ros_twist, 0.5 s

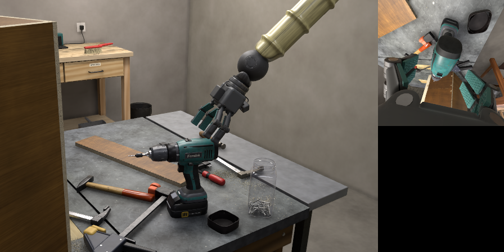R 860 -488 1132, 58 -9 -81, 17 99 1, 101. Camera 1411 516 1551, -42 -84 -33, -90 44 4

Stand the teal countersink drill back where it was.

twist: {linear: {x: 0.069, y: -0.013, z: -0.098}, angular: {x: 0.00, y: 0.00, z: 0.00}}
gripper: {position: 0.101}
